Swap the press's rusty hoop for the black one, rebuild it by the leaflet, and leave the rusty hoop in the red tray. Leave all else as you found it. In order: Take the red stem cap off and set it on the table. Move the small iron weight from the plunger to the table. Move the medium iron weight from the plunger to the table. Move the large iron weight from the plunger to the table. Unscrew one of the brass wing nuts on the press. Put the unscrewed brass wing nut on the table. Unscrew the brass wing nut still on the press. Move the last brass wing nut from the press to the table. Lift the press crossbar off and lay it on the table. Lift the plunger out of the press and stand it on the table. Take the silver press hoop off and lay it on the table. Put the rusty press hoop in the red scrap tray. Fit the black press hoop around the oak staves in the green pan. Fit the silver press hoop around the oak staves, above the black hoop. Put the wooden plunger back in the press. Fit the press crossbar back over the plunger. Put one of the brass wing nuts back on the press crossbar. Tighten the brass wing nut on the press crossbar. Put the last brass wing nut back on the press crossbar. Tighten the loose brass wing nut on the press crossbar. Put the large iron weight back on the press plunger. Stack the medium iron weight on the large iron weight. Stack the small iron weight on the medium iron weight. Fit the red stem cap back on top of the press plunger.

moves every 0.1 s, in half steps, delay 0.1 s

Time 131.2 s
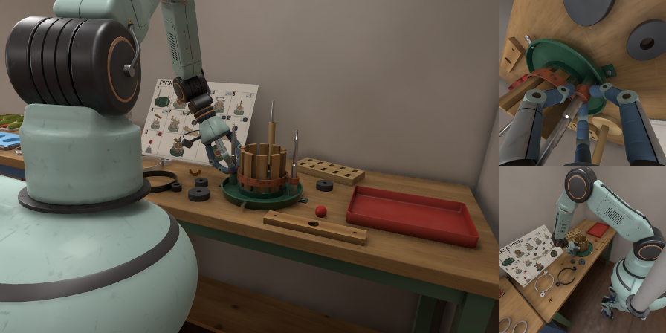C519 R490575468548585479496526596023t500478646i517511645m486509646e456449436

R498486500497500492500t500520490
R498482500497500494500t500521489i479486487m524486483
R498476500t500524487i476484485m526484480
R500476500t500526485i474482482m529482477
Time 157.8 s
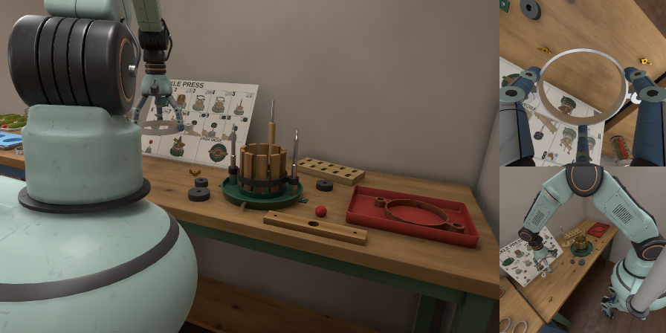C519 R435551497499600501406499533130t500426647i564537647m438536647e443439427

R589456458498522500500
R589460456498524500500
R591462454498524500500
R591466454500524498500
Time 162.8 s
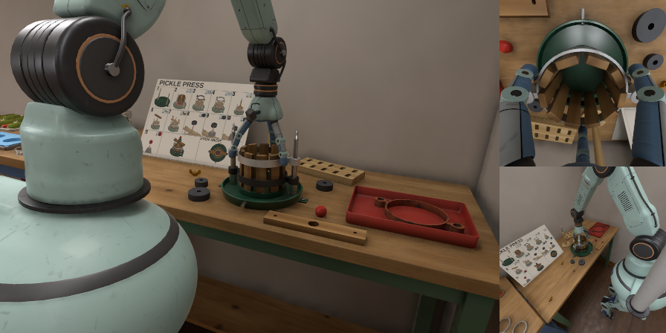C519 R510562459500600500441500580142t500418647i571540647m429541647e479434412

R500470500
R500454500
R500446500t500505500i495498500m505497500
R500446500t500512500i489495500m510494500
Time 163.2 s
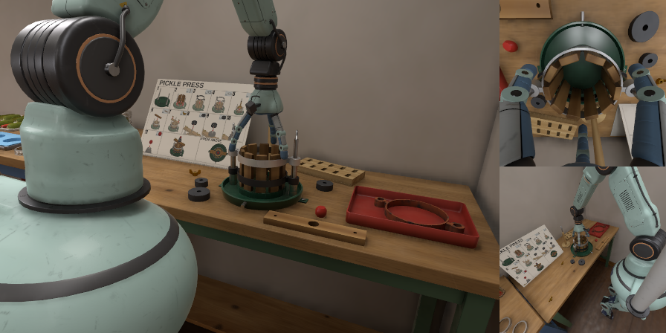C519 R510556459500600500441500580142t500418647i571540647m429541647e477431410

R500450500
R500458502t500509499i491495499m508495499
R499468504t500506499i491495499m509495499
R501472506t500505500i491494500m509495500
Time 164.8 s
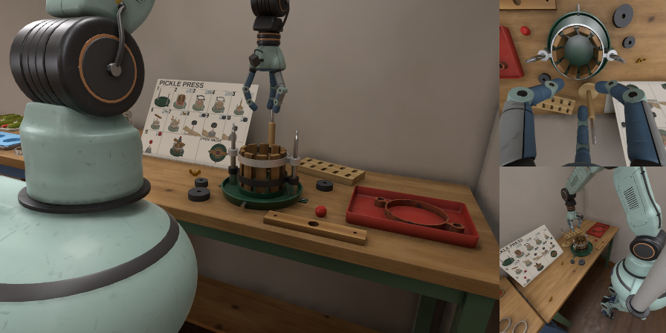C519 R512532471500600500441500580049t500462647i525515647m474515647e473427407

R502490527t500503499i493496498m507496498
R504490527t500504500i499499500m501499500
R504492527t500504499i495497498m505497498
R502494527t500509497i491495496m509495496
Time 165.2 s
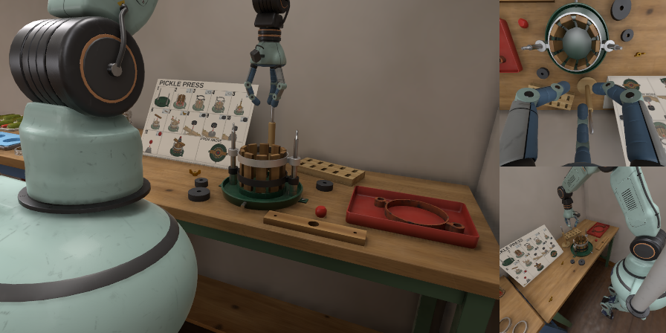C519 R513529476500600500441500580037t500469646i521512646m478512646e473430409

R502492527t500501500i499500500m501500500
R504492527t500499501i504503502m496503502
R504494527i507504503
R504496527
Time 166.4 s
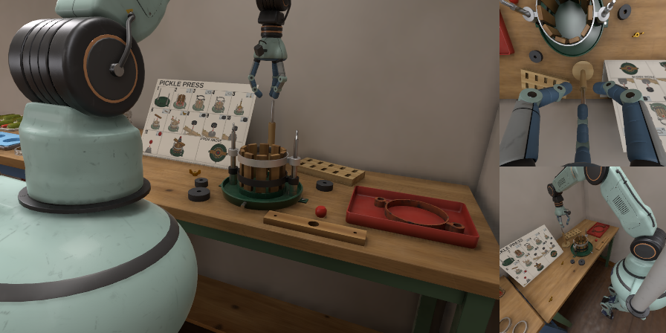C519 R515526493500600500441500580038t500473646i523513647m477513647e477439420

hold
hold
R511506522
R518512543
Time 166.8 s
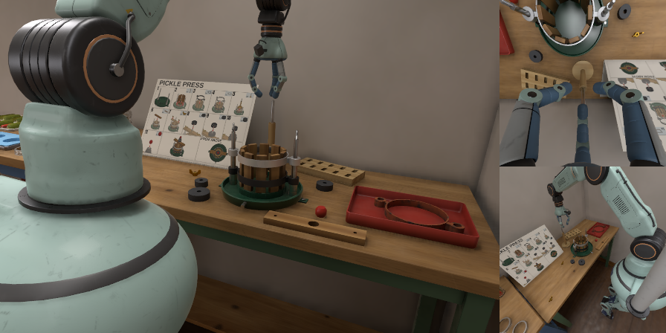C519 R515526494500600500441500580038t500473646i523513647m477513647e477439420

R520524547
R519532541
R511544524
R503550508
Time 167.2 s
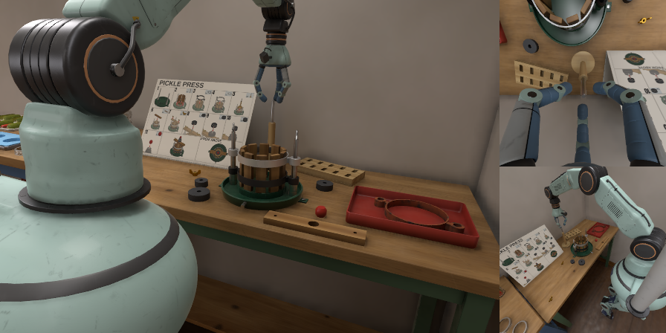C519 R520532503500600500441500580038t500473646i523513647m477513647e480449428

R500552502
R500552500
R500550500
R500550500t500505500i495497500m505498500
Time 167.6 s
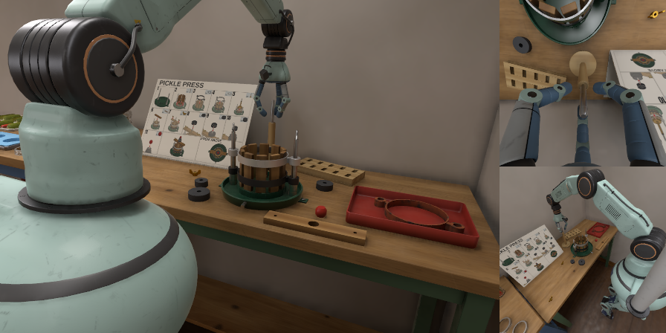C519 R520543503500600500441500580038t500473646i523513647m477513647e482453431

R500540500
R500528500m505497500
R500516500t500505500i495497500m504497500
Ri495497500m504497500
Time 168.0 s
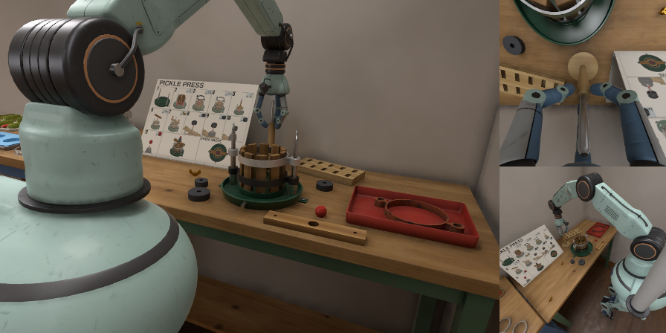C519 R520551503500600500441500580028t500478646i519511647m481511647e483456432

Rt500505500i495497500m505497500
Rt500505500i500500499m505497500
Rt500501500m505497500
Rt500501499i497498498m502499499
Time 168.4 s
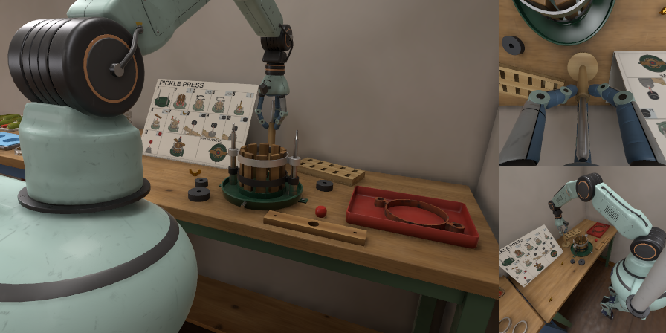C519 R520551503500600500441500580020t500482647i516510647m486508647e483457432

Rt500505497i490494496m507496496
Rt500509496i485491494m511494493
Rt500510496
Rm511494494
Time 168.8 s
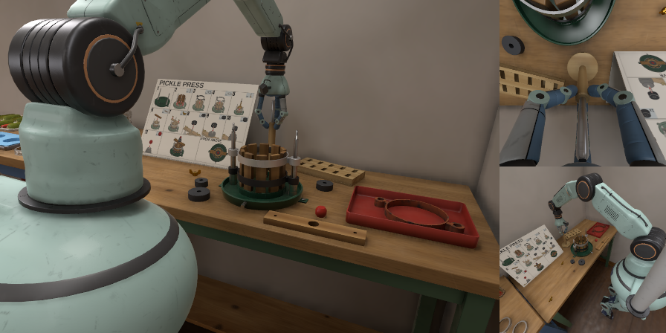C519 R520551503500600500441500580017t500482646i514508646m487507646e483457432

R500496498m512494494
R500484500i487492493m512494493
R500470500t500510495m513494493
R500452500
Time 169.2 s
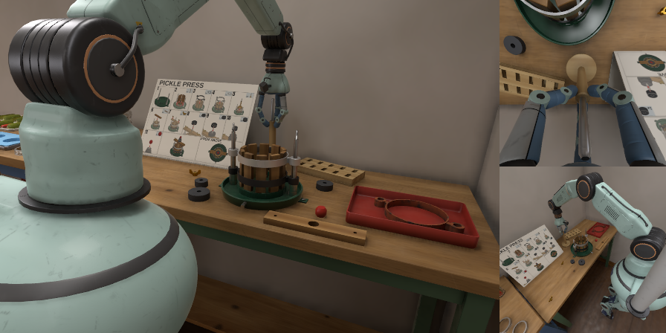C519 R520549503500600500441500580017t500483646i514509647m487507646e483456432

R500436498t500511495i485491492m514493492
R498418488t500512494i484490490m515492491
R495406475t500513494i483489490m516492491
R490404454
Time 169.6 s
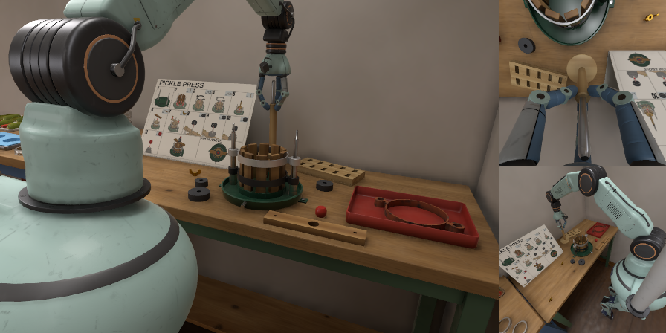C519 R519534502500600500441500580016t500483646i514509647m487507646e481450429

R487412434
R483424417
R480438406
R480452398
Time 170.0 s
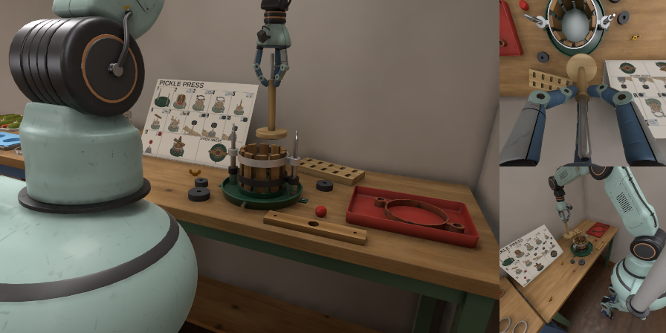C519 R516516486500600501441500580016t500483646i514508647m487507646e476435416

R480466394
R480486398498500502500
R482506411
R489520444
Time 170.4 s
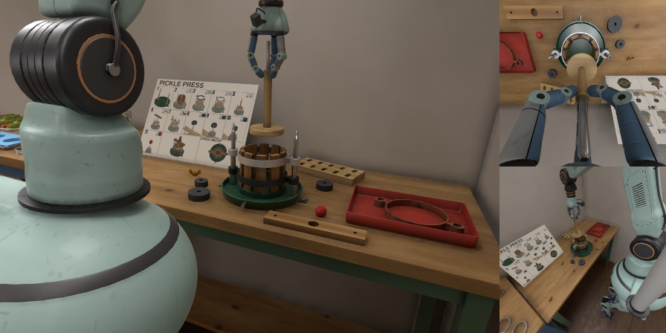C519 R512511464500600501441499581016t500483646i514508647m487507646e468422398

R495526475
R499520494
hold
hold
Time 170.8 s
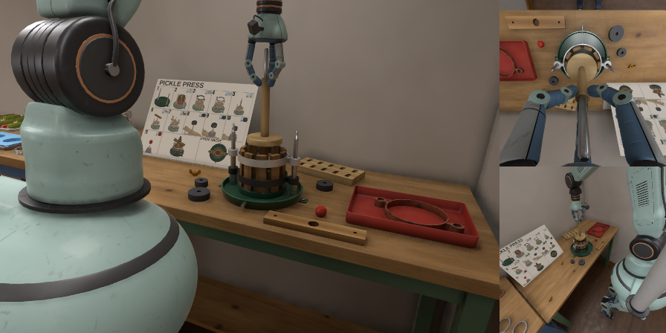C519 R511515459500600500441500580016t500483646i514508647m487507646e466419393

hold
R499506496500500502500
R497512494501500504500
R499516494
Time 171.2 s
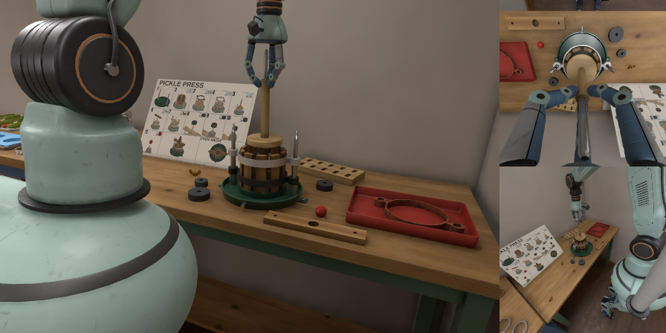C519 R510516458499600500441499580016t500483646i514508647m487507646e466419393

R499520496
R500520500
R500518502
R500510500
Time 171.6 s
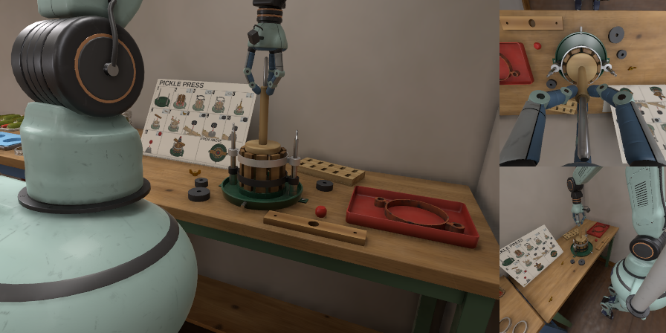C519 R510521458498600500441498581016t500483646i514508647m487507646e467420394

Ri484488491
hold
hold
hold
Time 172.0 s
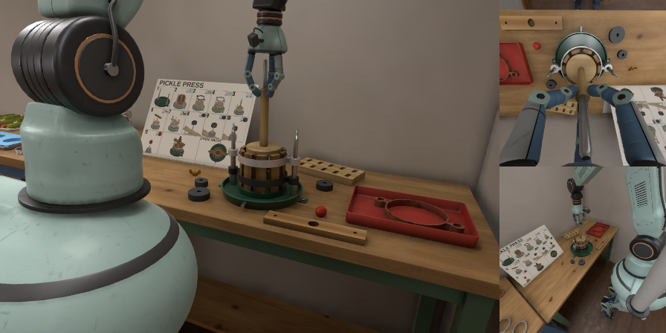C519 R510522458498600500441498580016t500483646i515508647m487507646e468420395

R500518500
R500538500
R500550502
R500552502
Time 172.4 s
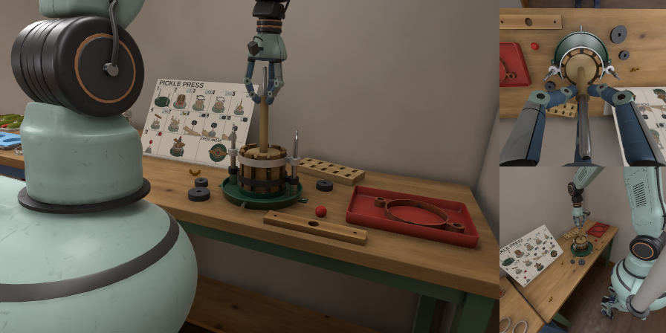C519 R510527458498600500441498580016t500483646i515508647m487507646e469421396

R500552502
R502550502
R502546500
R500540500
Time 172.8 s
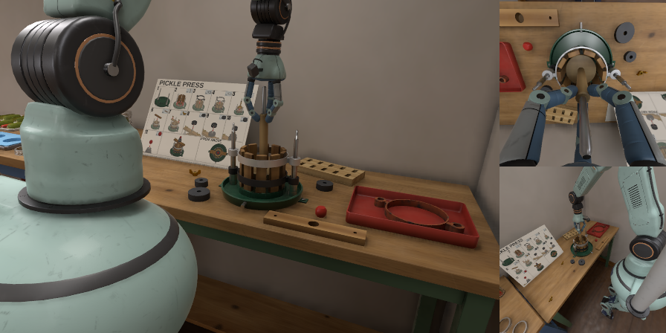C519 R510539458498600500441498580016t500483646i515508647m487507646e472424401

R500530500
R500520500t500510496i487492493m512494494
R500510500t500503499i495497498m504498498
Rt500499500i501500500m499501500
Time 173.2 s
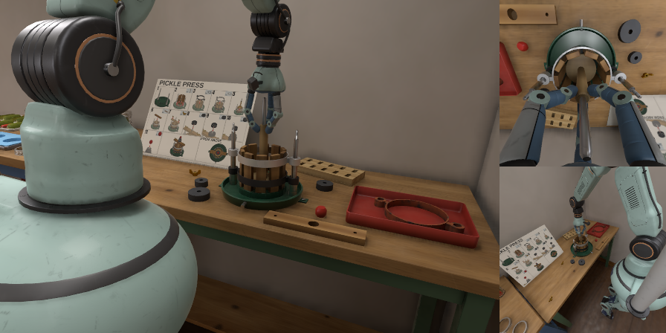C519 R511544458498600501441498580017t500483646i515508647m487507646e474427404

Rt500497500i503501500m497502500
Rt500495500i505502500m496502500
Rt500492500i507504500m493504500
Rt500496500i505503500m493504500
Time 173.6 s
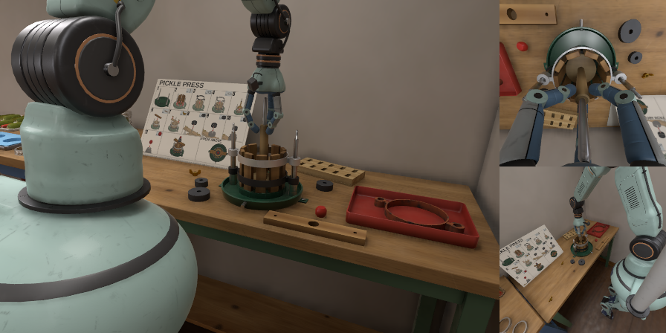C519 R510545458498600501441498580025t500479646i518510647m483509647e474427404

Rm494504500
Ri500501499m498501500
hold
Rm501499500
hold
Rm501500500
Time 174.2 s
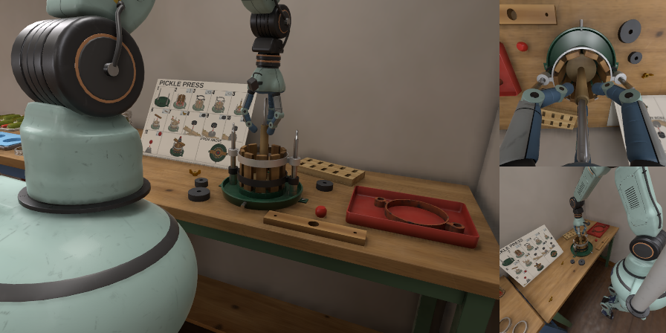C519 R510545458498600500441498580034t500475647i521512646m478512647e474427404

R500498500t500494500i506503500m495503500
R500486500t500482500i516509500m485509500
R500472500t500481500i517510500m484510500
R500456500t500486500
R500442500
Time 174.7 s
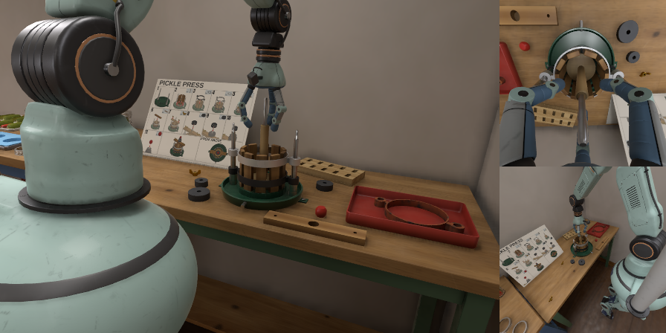C519 R510540458498600500441498580066t500459647i535520647m465520647e473426403

R500436500m497501500
R500436500
R500436500
R500438500
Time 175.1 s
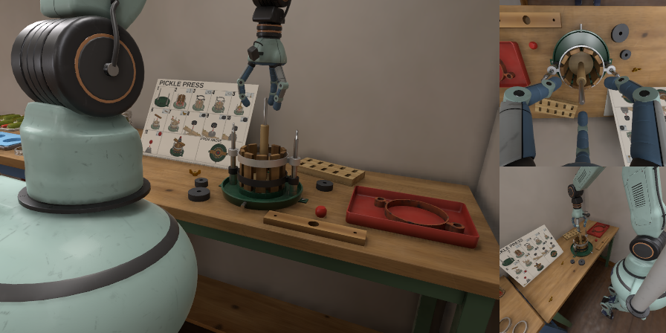C519 R510527458498600501441498581074t500455647i539523646m461522647e469422397

R503442496500502500500
R506450489500506500500
R512480473500510500500
R520514456498516500500
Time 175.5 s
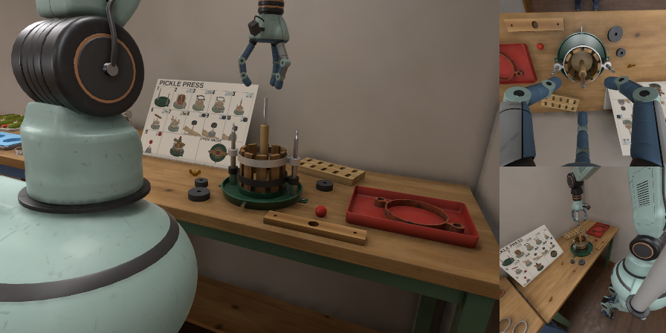C519 R511515457498600501443498582074t500455647i539523646m461522647e466419392

R528546439498528500500
R534568430498538500500
R534578428498546500500
R532582430498550500500
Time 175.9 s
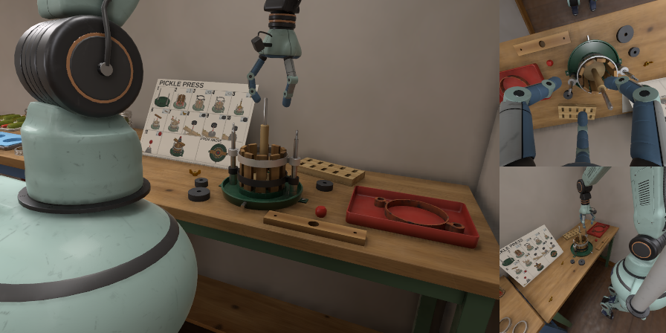C519 R517526443498600500464499593074t500455647i539523646m461522647e468418389

R532584432498552498500
R529588433498552498500
R529588435498550498500
R529588435498548498500
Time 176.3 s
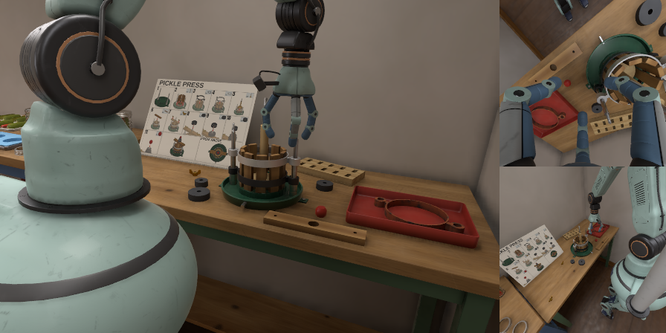C519 R524545428498600500502500600074t500455647i539523646m461522647e476421390

R529588435498546498500
R529584437500540498500
R523572447500530498500
R518556460498518498500
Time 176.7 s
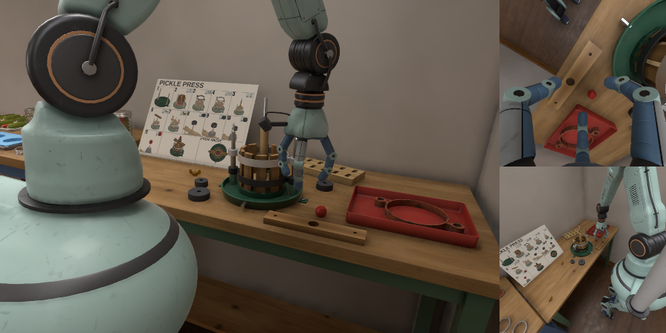C519 R530564415499600500534500594074t500455647i539523646m461522647e488427392

R509530479498508498500
hold
R498500500500500500500
hold
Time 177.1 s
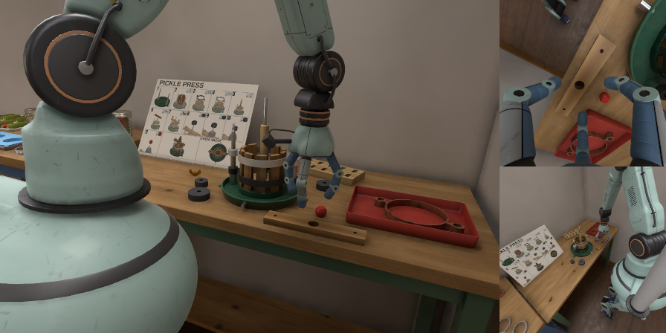C519 R532569411500600500539500592074t500455647i539523646m461522647e494431393

hold
hold
R512518502
R524536503
R528548504
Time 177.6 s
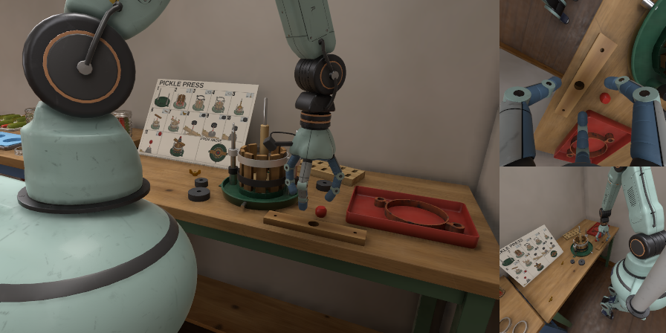C519 R533572411500600500539500592074t500455647i539523646m461522647e495432393

R522550501
R512548500
R504542501
R502534502
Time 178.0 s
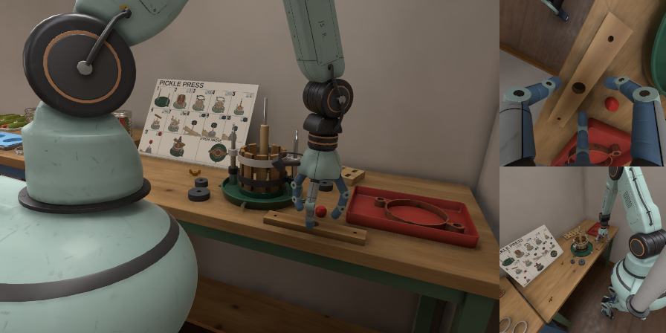C519 R537582411500600500539500592074t500455647i539523646m461522647e504440397

R500526500
R498514500
hold
R500500500
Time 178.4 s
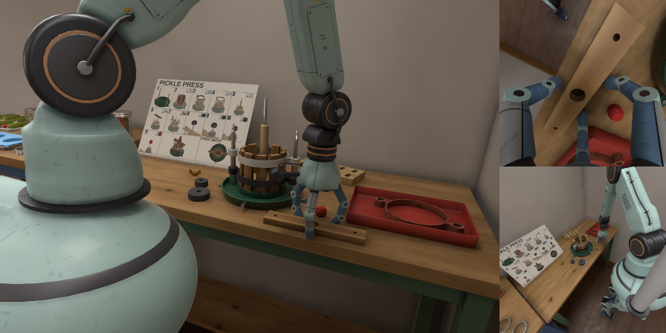C519 R537587411500600500539500592074t500455647i539523646m461522647e507445399

Rt500506500i495497500m505497500
Rt500512500i490494500m511494500
Rt500512500i490494500m511494500
Rt500501500i499499500m502499500
Rt500504499i496497499m505497499
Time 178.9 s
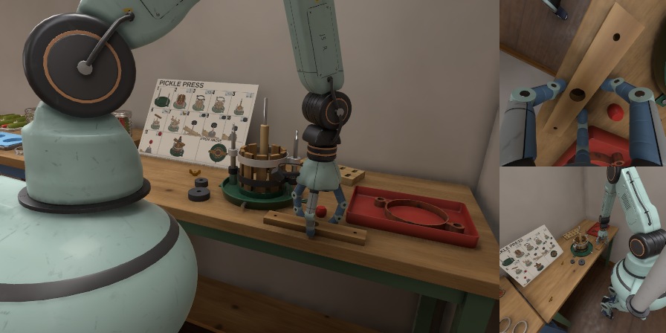C519 R537587411500600500539500592056t500464647i532518646m469518647e507445399

Rt500508498i492495498m508495497
Rt500510497i489493497m511493496
Rt500509497
Rt500512497i492493498m508493498
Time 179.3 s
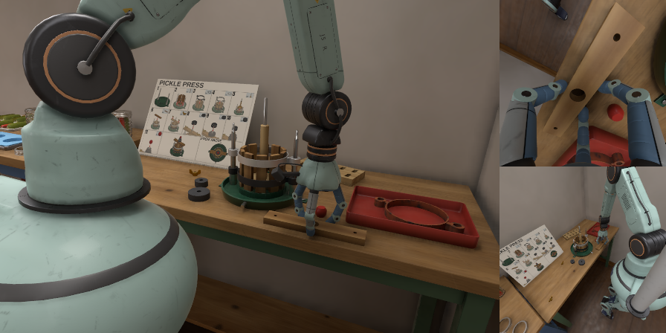C519 R537587411500600500539500592049t500465647i527517646m474517646e507445399

Ri495493498m505492498
hold
R500498500t500511497i494493497m507493497
R500486500
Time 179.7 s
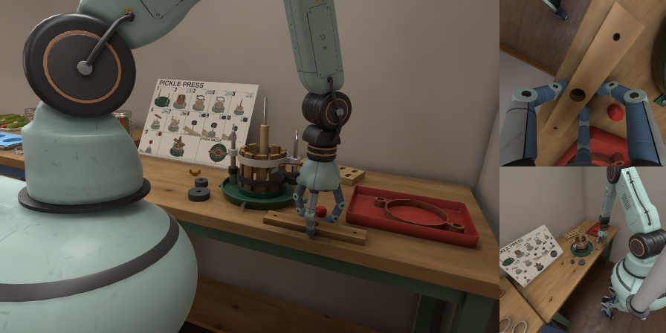C519 R537587411500600500539500592046t500466647i524517645m476517645e507445399

R500472500
R500456500
R500442500
R497424506
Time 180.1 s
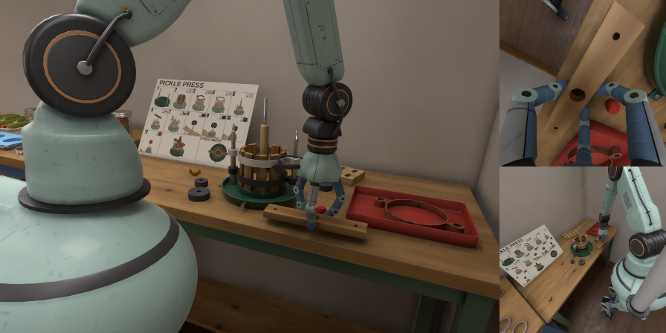C519 R537581411500600500539500592045t500465647i523517645m478517645e504441397

R492412515
R486404526
R481402538
R475404547m504493498
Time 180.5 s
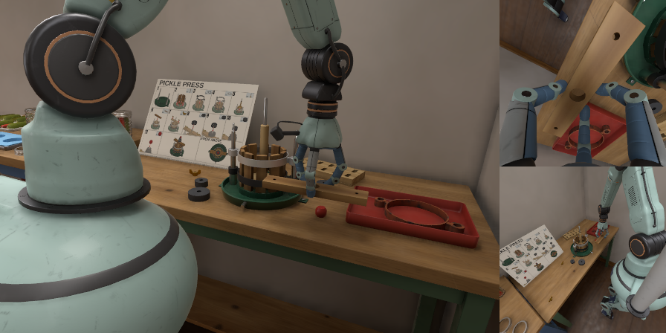C519 R536563414500600500539500592044t500465647i523517645m478517645e492430392

R473410553
R472414557
R469416562
R467420564
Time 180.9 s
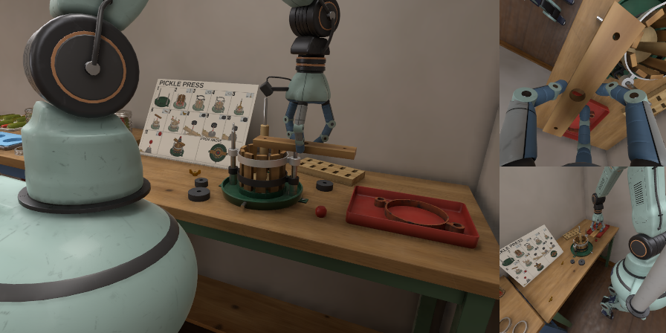C519 R530543426500600500539500592044t500465647i523517645m478517645e478422389

R464422568
R464426572
R462432572
R461438575
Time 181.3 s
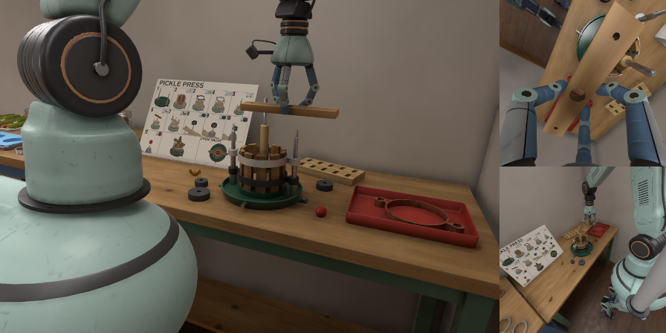C519 R522526440500600500539500592044t500465647i523517645m478517645e470419389

R459448577
R464472570m503492498
R472498555
R484518532
